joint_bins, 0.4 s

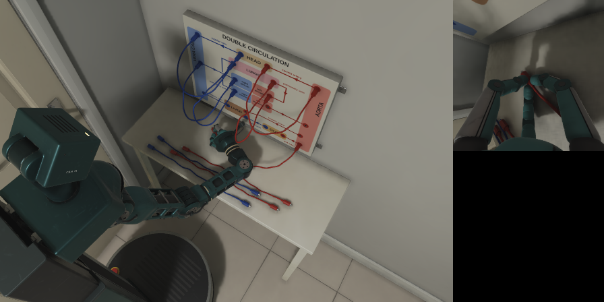R joints 13 27 59 96 -81 85, 599 113 17, 31 76 -57, -21 -53 -82, 7, tips 0 -10 153, 11 6 151, -11 6 151. Torso joints 515. Base. Camera 30 -455 1262, 37 33 -87, 64 -76 -2

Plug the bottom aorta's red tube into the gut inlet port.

130 125 141 126 127 138 0 128 128 128 128 128 128 128 128 128 128 128 128 128
